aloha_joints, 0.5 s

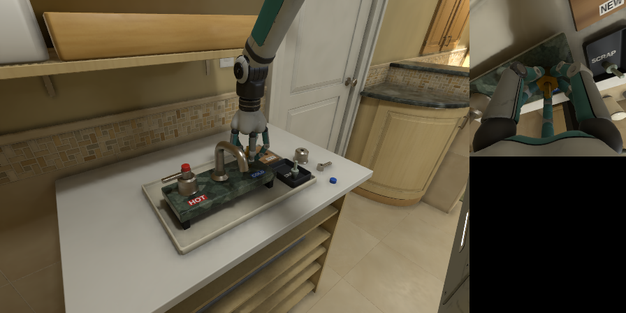R joints 12 51 94 0 35 167, 613 -120 110, 0 0 -100, -100 -1 0, 31, tips 0 -22 146, 21 -8 146, 15 19 147, -14 19 146, -21 -7 146. Torso joints 861. Base. Camera 205 346 469, 61 -61 -51, -71 -71 0
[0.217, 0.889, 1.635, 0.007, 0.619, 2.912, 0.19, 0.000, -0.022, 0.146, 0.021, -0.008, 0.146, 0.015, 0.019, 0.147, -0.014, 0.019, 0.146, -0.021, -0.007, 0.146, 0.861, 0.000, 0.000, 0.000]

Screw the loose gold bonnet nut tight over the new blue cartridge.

[0.217, 0.887, 1.638, 0.004, 0.618, 2.871, 0.20, 0.000, -0.023, 0.146, 0.022, -0.008, 0.146, 0.015, 0.020, 0.147, -0.014, 0.020, 0.146, -0.022, -0.007, 0.146, 0.861, 0.000, 0.000, 0.000]
